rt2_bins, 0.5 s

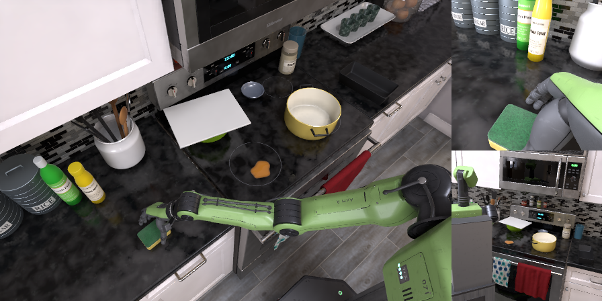R 757 -155 33, 23 39 -89, 83 -56 -3, 90, tips 15 -6 124, 21 100 125, 4 99 125, -12 100 122. Camera 467 167 992, 7 -58 -81, -99 -12 -1

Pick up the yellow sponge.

0 128 128 123 128 128 128 15 128 128 128 128 128 128 128 128 128 128 128 128
